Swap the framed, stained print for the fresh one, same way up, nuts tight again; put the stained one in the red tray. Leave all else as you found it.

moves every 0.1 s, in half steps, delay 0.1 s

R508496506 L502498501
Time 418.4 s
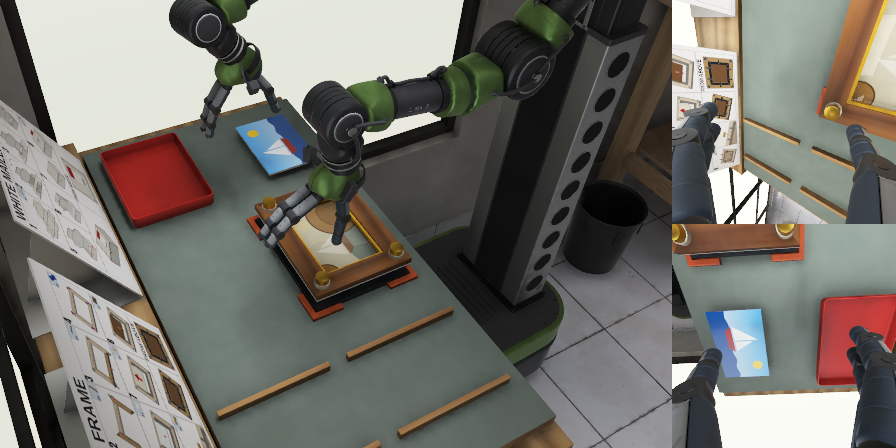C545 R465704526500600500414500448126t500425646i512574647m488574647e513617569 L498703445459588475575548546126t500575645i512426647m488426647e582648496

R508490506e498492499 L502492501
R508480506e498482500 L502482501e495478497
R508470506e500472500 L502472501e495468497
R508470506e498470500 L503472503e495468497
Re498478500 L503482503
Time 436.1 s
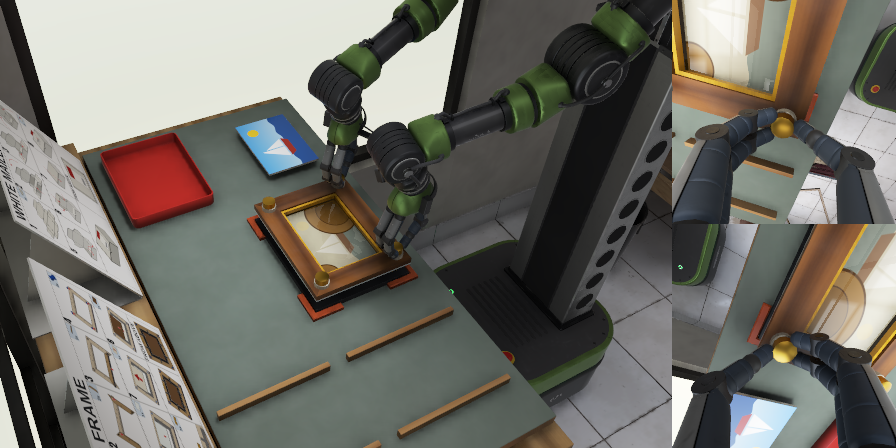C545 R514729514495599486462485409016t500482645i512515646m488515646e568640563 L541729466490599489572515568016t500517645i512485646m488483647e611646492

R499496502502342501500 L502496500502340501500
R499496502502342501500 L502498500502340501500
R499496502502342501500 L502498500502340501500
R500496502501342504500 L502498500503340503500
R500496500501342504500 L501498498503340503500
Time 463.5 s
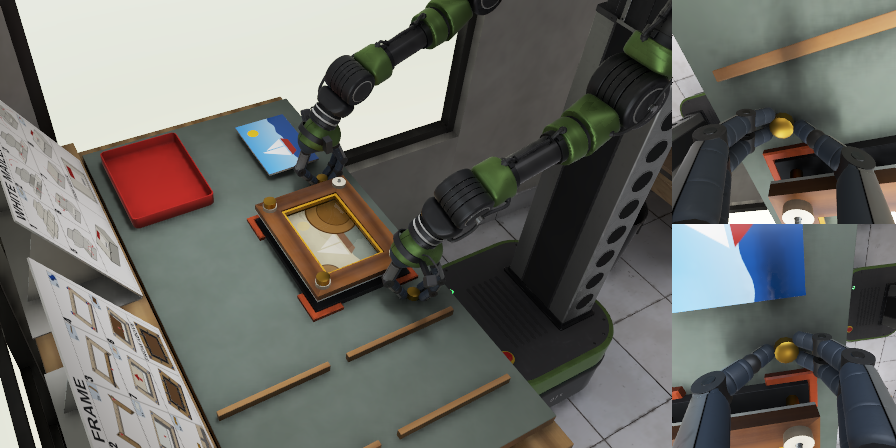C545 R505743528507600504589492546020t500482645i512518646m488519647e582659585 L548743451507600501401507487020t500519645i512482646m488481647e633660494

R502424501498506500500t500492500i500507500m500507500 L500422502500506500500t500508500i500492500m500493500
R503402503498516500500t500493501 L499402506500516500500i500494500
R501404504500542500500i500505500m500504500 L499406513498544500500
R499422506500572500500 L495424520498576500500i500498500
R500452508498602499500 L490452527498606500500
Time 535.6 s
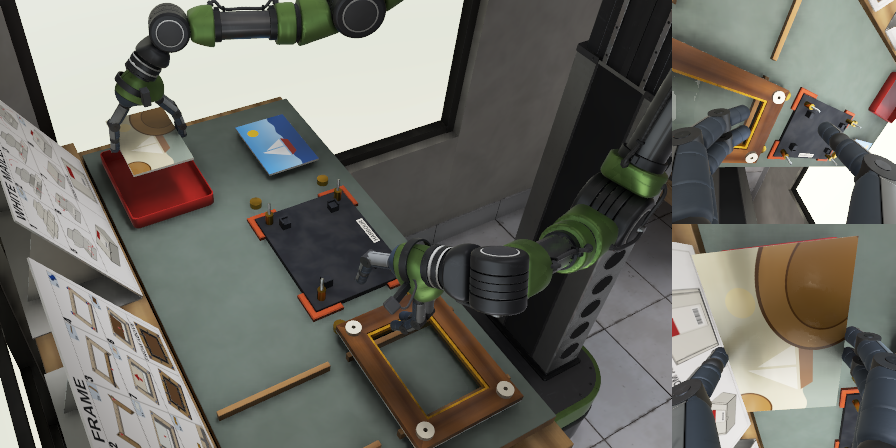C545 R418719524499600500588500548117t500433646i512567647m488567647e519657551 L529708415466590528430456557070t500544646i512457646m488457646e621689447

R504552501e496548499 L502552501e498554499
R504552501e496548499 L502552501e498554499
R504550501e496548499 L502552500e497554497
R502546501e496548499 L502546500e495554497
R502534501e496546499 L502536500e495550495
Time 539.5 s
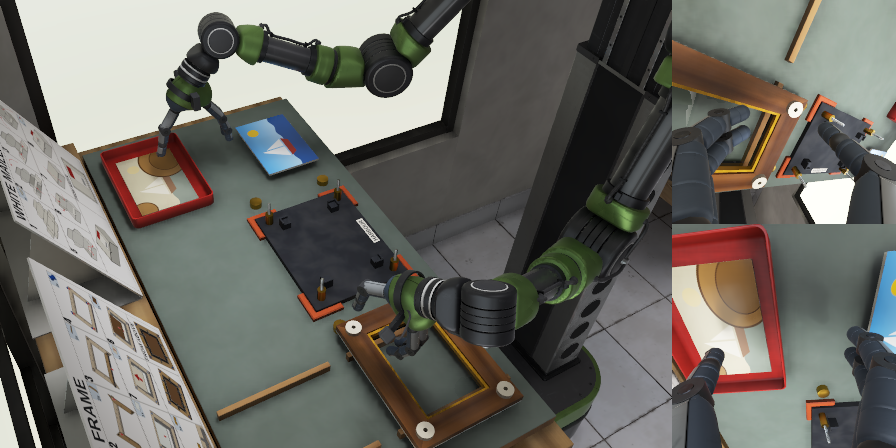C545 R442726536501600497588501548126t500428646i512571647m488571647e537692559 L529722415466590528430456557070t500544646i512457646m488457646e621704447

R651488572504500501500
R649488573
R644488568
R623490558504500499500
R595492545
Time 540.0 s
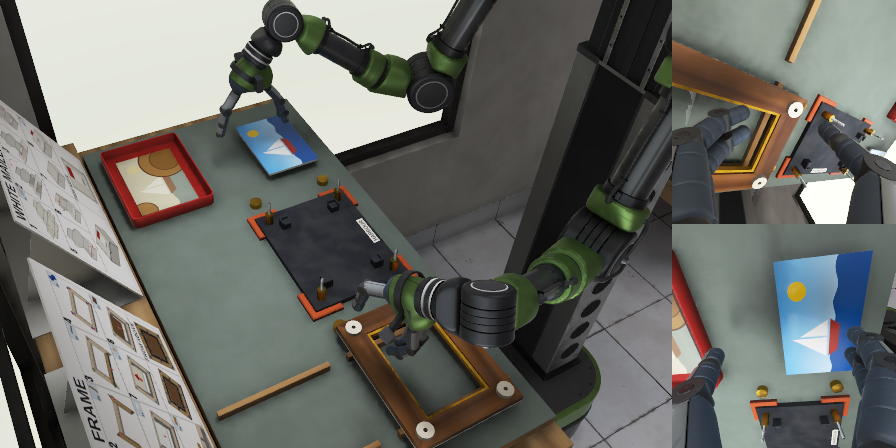C545 R471724550499600499588501548126t500428646i512571647m488571647e562706565 L529722415466590528430456557070t500544646i512457646m488457646e621704447

R558496527
hold
hold
R505500503
hold
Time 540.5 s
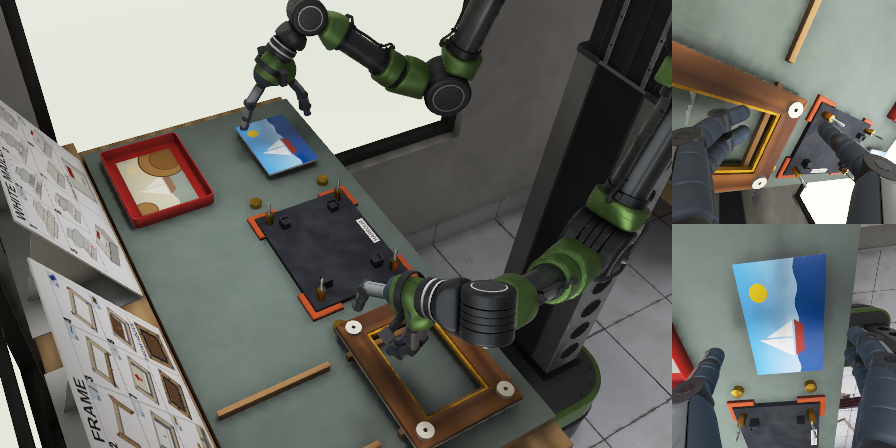C545 R480723554500600500588500548126t500428646i512571647m488571647e572709567 L529722415466590528430456557070t500544646i512457646m488457646e620704447

hold
hold
hold
R500500502
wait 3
R500514502t500497500i500503500m500503500
R500532502
R500560502
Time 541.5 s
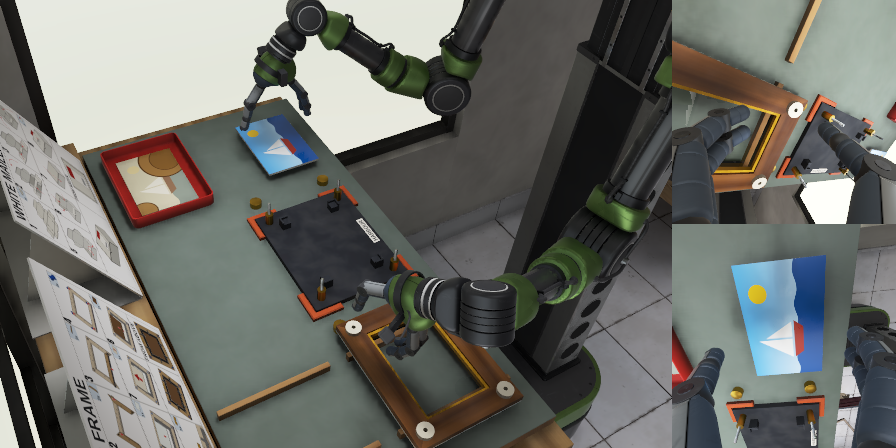C545 R480724555500600500588500548126t500427646i512572647m488572647e572709567 L529722415466590528430456557070t500544646i512457646m488457646e621704447

R500576502
R502578501
R502566501
R502548501
R502530501
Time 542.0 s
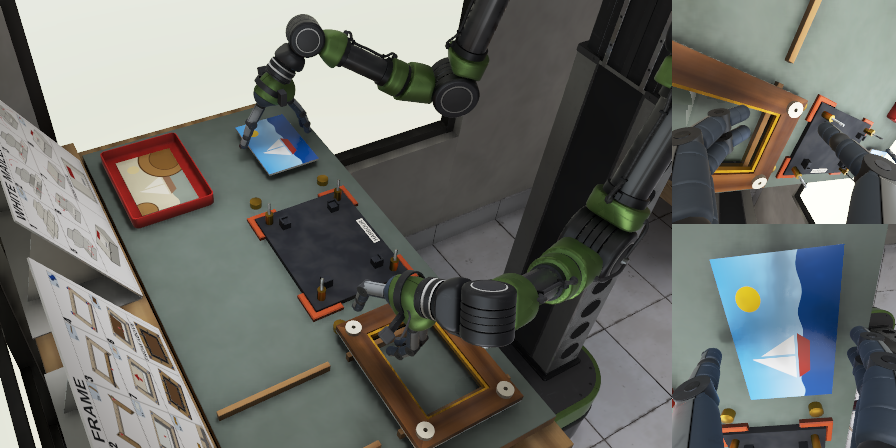C545 R480738555500600500588500548126t500425646i512574647m488574647e578710567 L529722415466590528430456557070t500544646i512457646m488457646e621704447

R502518501
hold
hold
hold
R502498500
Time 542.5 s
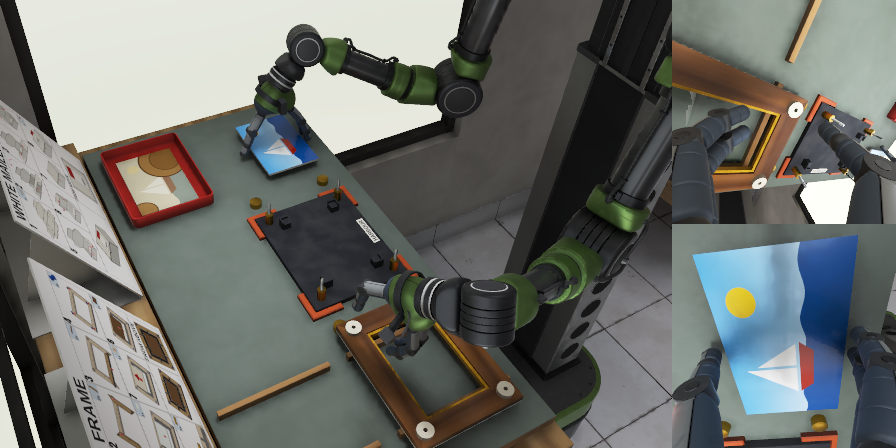C545 R480741555500600500588500548126t500425646i512574647m488574647e578710567 L529722415466590528430456557070t500544646i512457646m488457646e621704447

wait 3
Rt500509500i500491500m500491500
Rt500512500i500488500m500488500
Rt500511499i500489500
Rt500502499i500501499m500502499
Rt500501501i500499501m500500501
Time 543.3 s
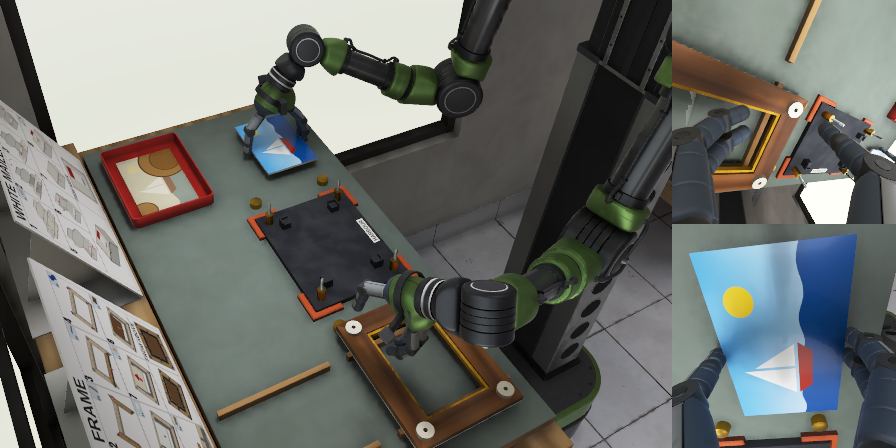C545 R480741555500600500588500548117t500432645i512566646m488566646e578710567 L529722415466590528430456557070t500544646i512457646m488457646e621704447

Rt500505503i500495502m500496502
R502494501t500504503
R502488501t500507502i500492502m500493501
R502480501i500493501
R502470501m500496500
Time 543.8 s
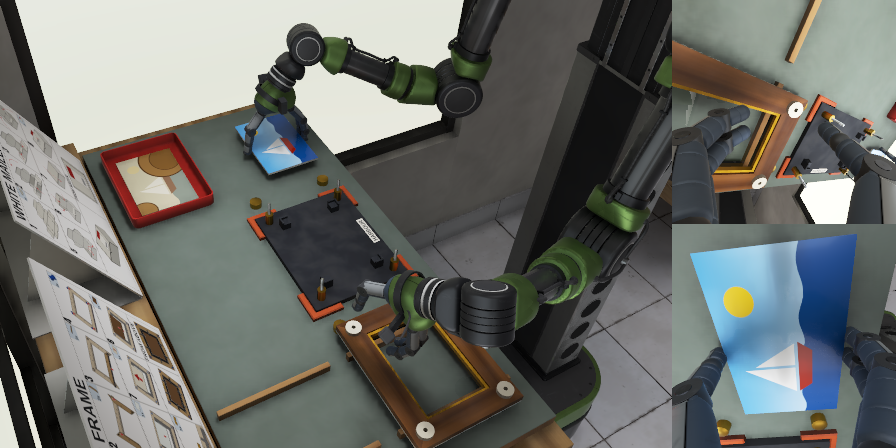C545 R480740555500600500588500548117t500432646i512566647m488566647e578710567 L529722415466590528430456557070t500544646i512457646m488457646e621704447

R502470500m500496501
hold
R502488500
hold
hold
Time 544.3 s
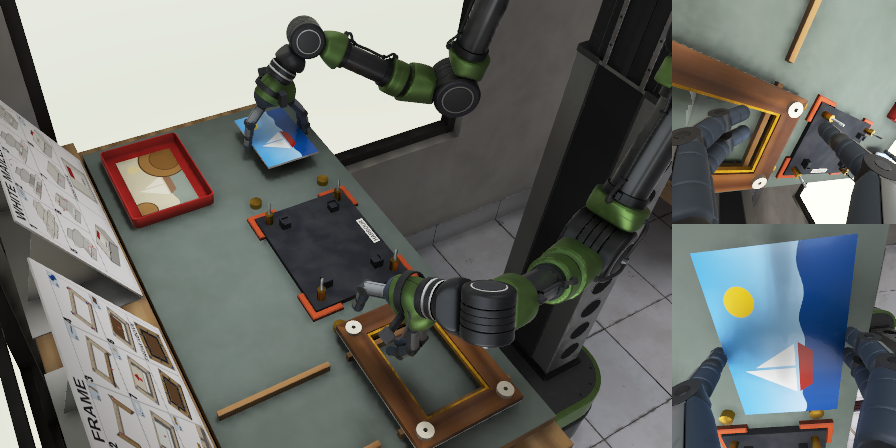C545 R480736555500600500588500548116t500432646i512566646m488566647e577710567 L529722415466590528430456557070t500544646i512457646m488457646e621704447

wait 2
R500492502 L502492501
R500482502e498482500 L502482501e500482500
R502466501e498466500 L502466501e500466500
R502452501e500452500 L502452500e500450500
R502440501e498446500 L502440501e498444499
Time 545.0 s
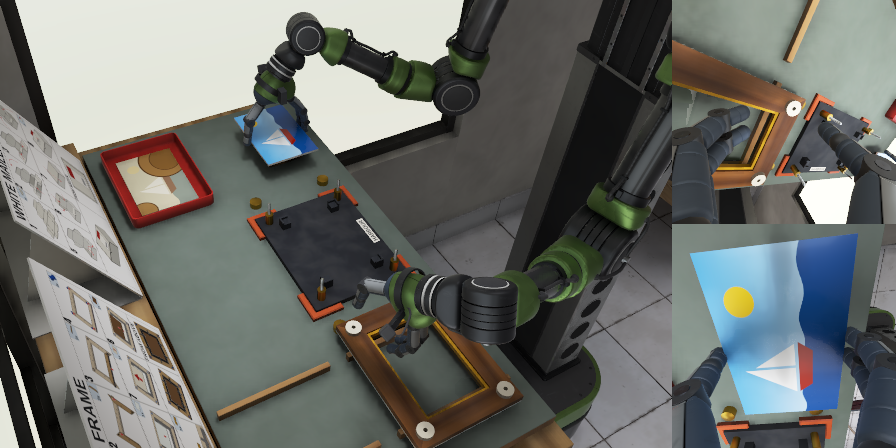C545 R480733555500600500588500548116t500432646i512566646m488566647e577706567 L529719415466590528430456557070t500544646i512457646m488457646e621700447

R502430500e494442499 L502430501e497442497
R502432500e494442499 L502432501e497442497
R502436500e496442499 L502436500e497442497
R502440501e498444500 L502440500e498442499
R502444501e500444500 L502444500e500442498
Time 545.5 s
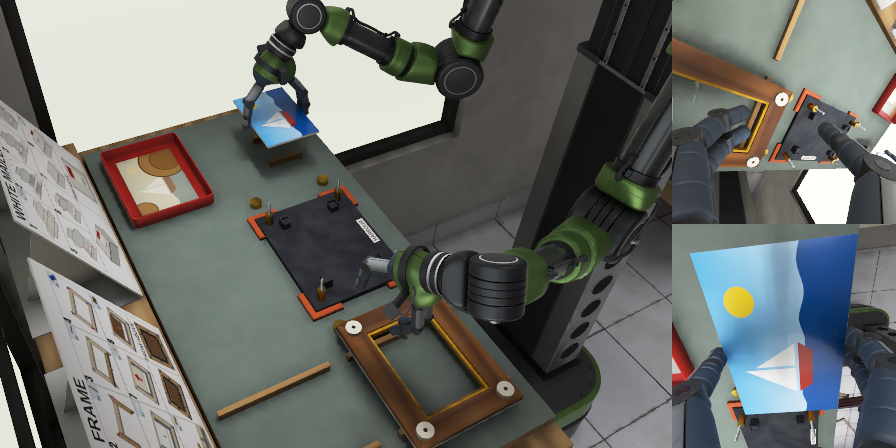C545 R480720555500600500588500548116t500432646i512566646m488566647e576694567 L529706415466590528430456557070t500544646i512457646m488457646e620689446

R502444501e500444500 L502444501e500442500
R502444501e498442500 L502444501e500442500
R502440500e498442500 L502440501e498442499
R502440500e498442500 L502440501e498442499
R502440500e498442500 L502440501e498442499
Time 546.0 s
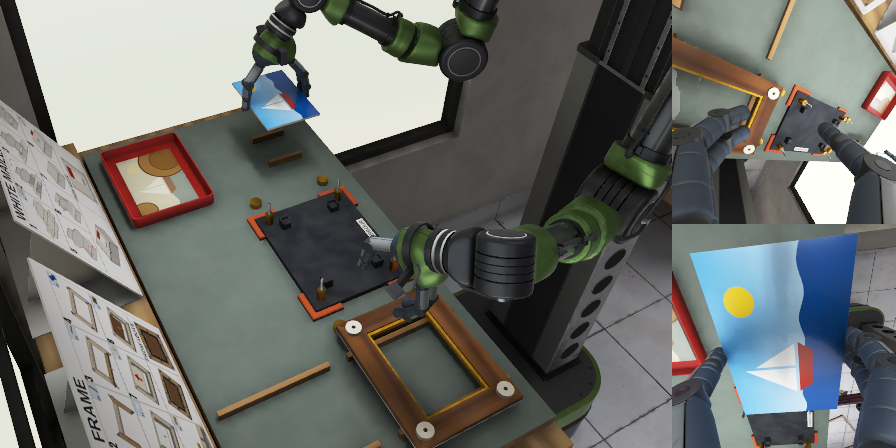C545 R480710555500600500588500548116t500432646i512566646m488566647e576685567 L529696415466590528430456557070t500544646i512457646m488457646e620679446

R500442502e498442500 L502442500e498442499
R500444502e498442500 L502444500e500442498
R502444501e500442500 L502444500e500442500
R502450501e502442500 L502450501e500442500
R502460501e504448499 L502460501e500448502
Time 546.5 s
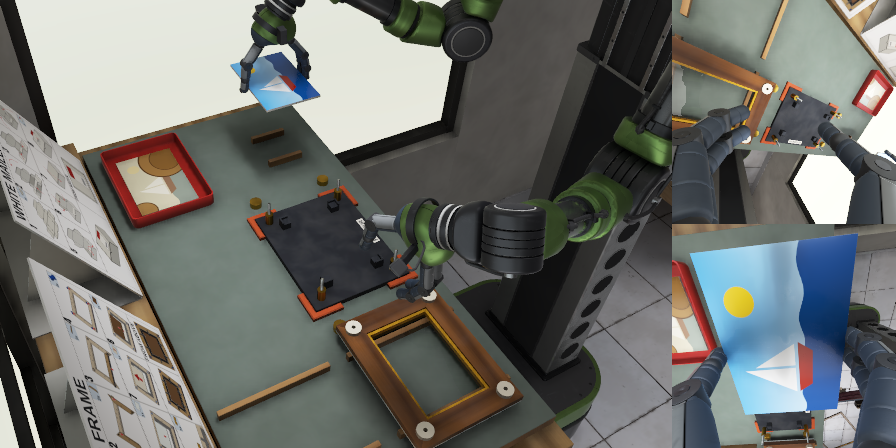C545 R480698555500600500588500548116t500432646i512566646m488566647e576671567 L529684415466590528430456557070t500544646i512457646m488457646e620666446

R502474501 L502474501
hold
R502494500
hold
Rt500507502i500492502m500497501
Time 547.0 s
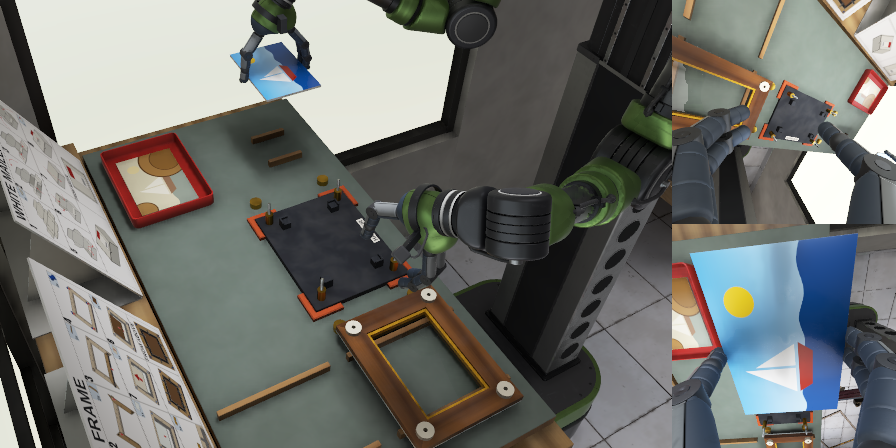C545 R480694555500600500588500548116t500432646i512566646m488566647e577667567 L529680415466590528430456557070t500544646i512457646m488457646e621662447

hold
hold
R505500495499482502500
R509504486499462504500
R516510471500430508500
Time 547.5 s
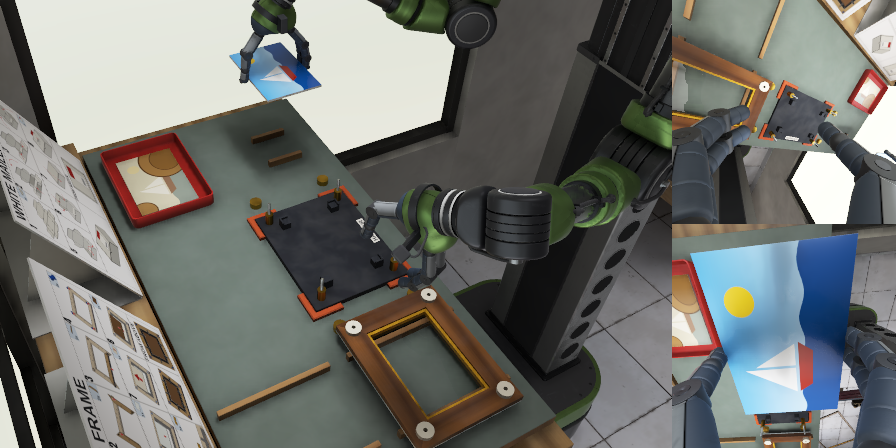C545 R480694554500600500586500552117t500433646i512566646m488567647e577667567 L529680415466590528430456557070t500544646i512457646m488457646e621662447

R521514460501404514500
R524516453503384520500
R525516451505376528500
R525516449509374535500
R525516449510374541500
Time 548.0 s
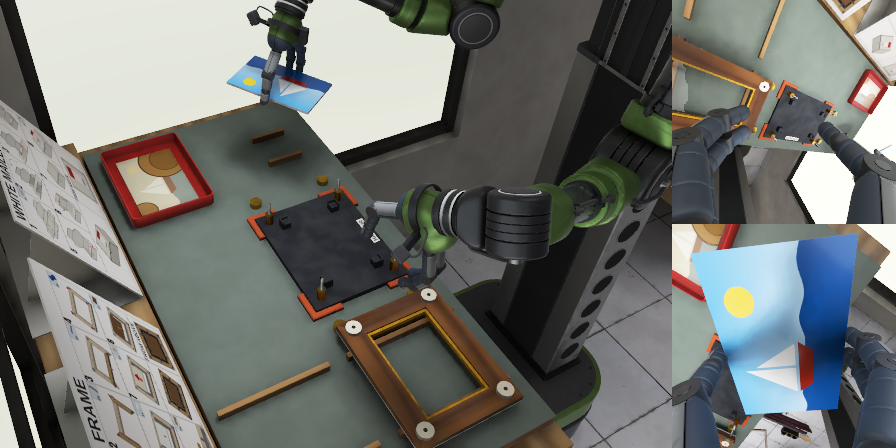C545 R484698545486599498524505597117t500433646i512566646m488567647e579668567 L529680415466590528430456557070t500544646i512457646m488457646e621662447

R527516448516376548500
R527518448519380551500
R527518448523380552500
R527518448528380549500
R526520446536380545500
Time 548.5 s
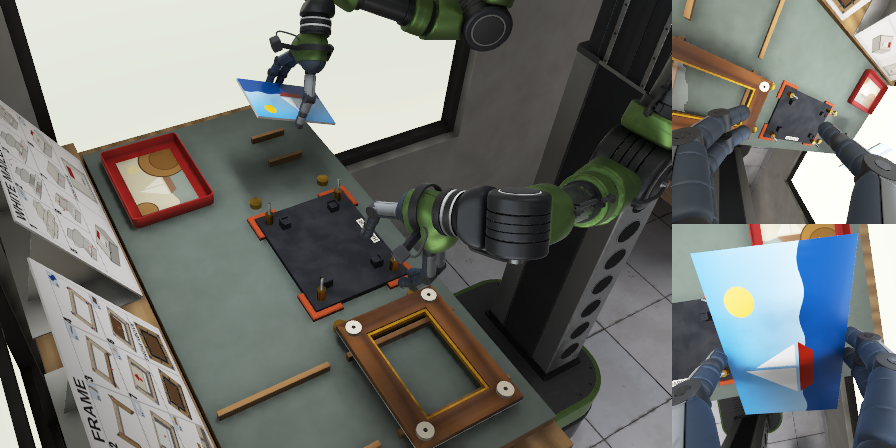C545 R488701536461591490452489587117t500433646i512566646m488567647e584668567 L529680415466590528430456557070t500544646i512457646m488457646e621662447

R526520446541382543500
R526520446547382540500
R526520446553384539500
R526518444556384536500
R526518444558384533500
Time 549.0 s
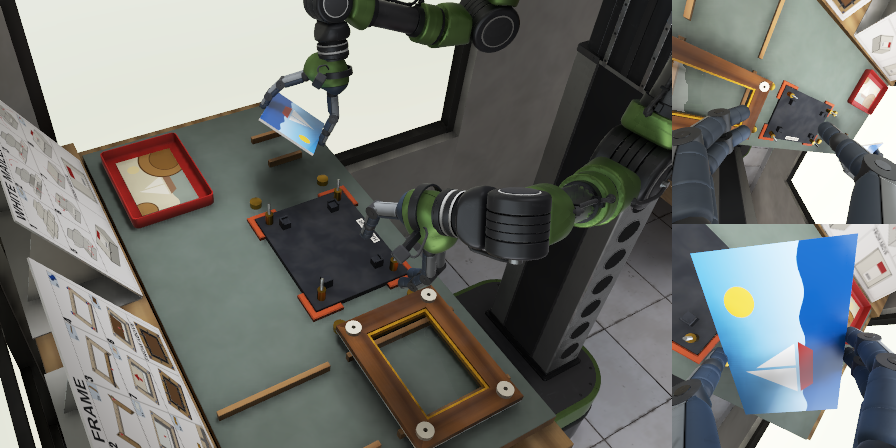C545 R492705525448583479415451518117t500433646i512566646m488567647e587668566 L529680415466590528430456557070t500544646i512457646m488457646e621662447

R526518444561384530500
R526516444562386528500
R524512445564386526500
R524508447565386523500
R524504447564384519500
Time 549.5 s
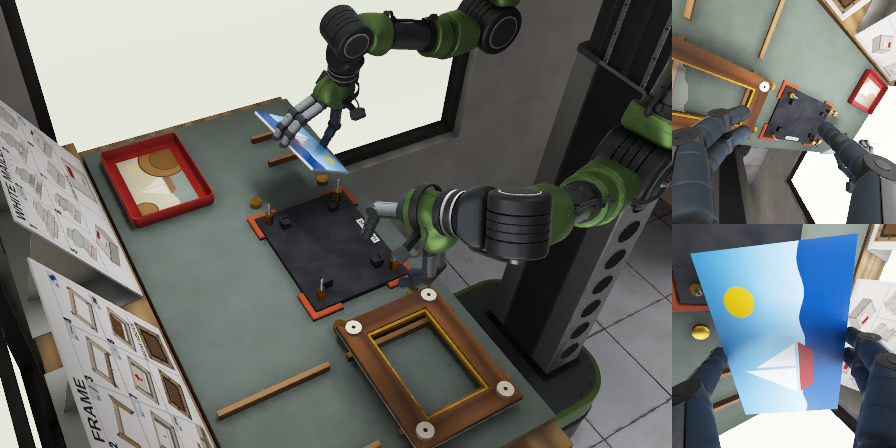C545 R497709514451583472446446435117t500433646i512566646m488567647e587668564 L529680415466590528430456557070t500544646i512457646m488457646e621662447

R524506447563384515500
R522512447563382512500
R522520447560382510500
R522524447559380504500
R520528448555380499500
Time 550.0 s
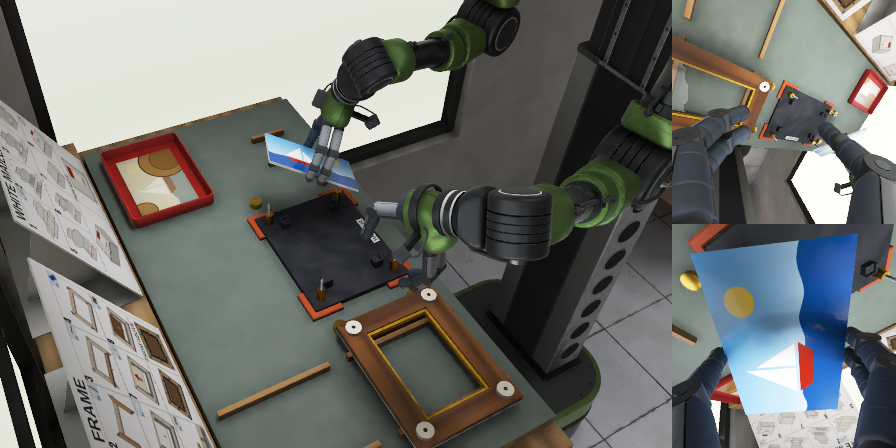C545 R501712502465590475520481404117t500433646i512566646m488567647e585668561 L529680415466590528430456557070t500544646i512457646m488457646e621662447

R520526448554380493500
R518524448551378488500
R519522450546376487500
R519518450540374486500
R521518450533372490500
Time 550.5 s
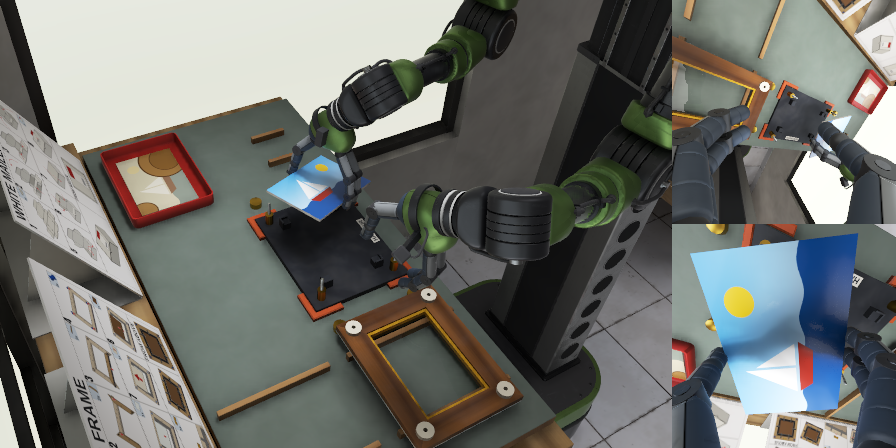C545 R505717492488599488586505450117t500433646i512566646m488567647e583667556 L529680415466590528430456557070t500544646i512457646m488457646e621662447

R521518450525372492500
R519526452517376494500
R518538456512388497500
R513558468506416499500
R507576480502444500500
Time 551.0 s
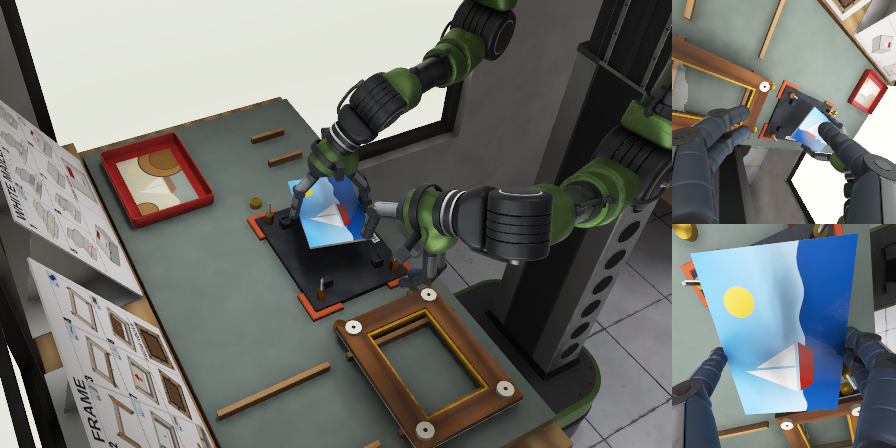C545 R509723482499600499595501531117t500433646i512566646m488567647e582667555 L529680415466590528430456557070t500544646i512457646m488457646e621662447

R504574491
R503560497
R502536500
R502518501
hold
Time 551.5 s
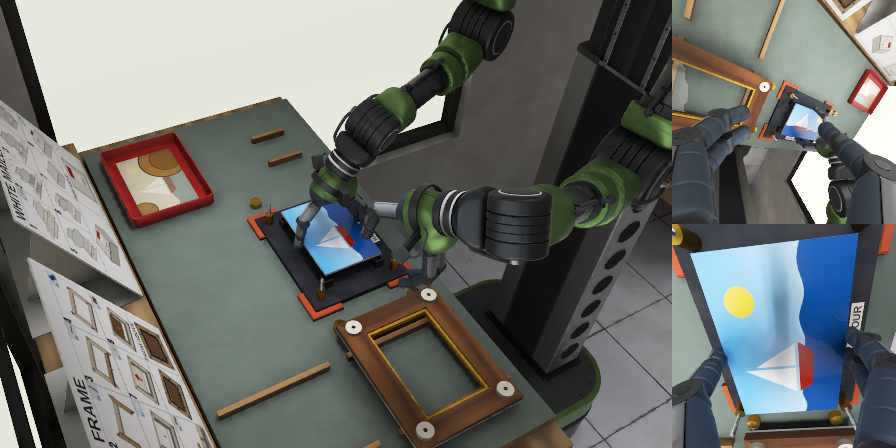C545 R510735480499600500588501548117t500433646i512566646m488567647e581667554 L529680415466590528430456557070t500544646i512457646m488457646e621662447

hold
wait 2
R502500501500498500500
R502504501
R503508503
R501512504
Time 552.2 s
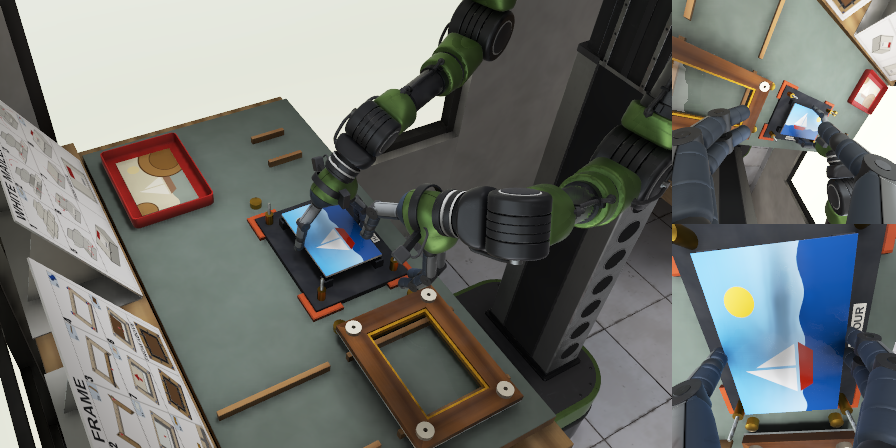C545 R510736480499600499588501548117t500433646i512566646m488567647e581667554 L529680415466590528430456557070t500544646i512457646m488457646e621662447

R501512504
R500514502
R500512502
R502510501
R502506501
